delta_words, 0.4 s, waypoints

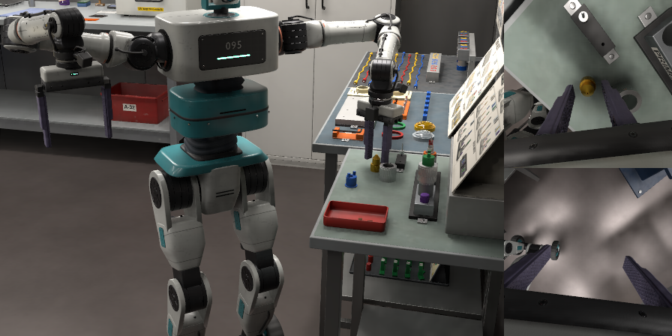R -401 525 1524, 0 100 0, -89 0 -45, 128. L 358 729 1913, 0 100 0, 68 0 -74, 48. Base. Camera 771, 0 37 93, 100 1 0

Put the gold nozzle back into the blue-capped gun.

R right 0 L down 25 tipaway 0 B500500500
